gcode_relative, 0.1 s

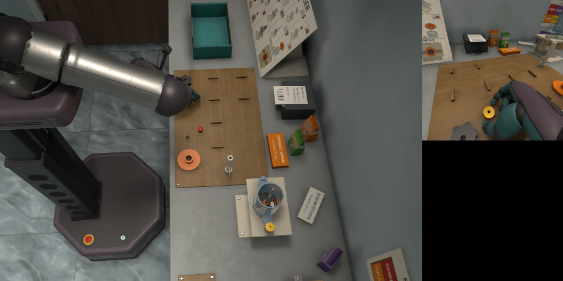R 429 211 20, 34 37 -87, 75 -66 1, 22, tips 15 21 125, 15 73 126, 7 43 74, -10 40 66, -21 39 60. Base. Camera 437 -541 1163, 4 43 -90, 100 -6 1

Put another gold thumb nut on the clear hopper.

G4 P0
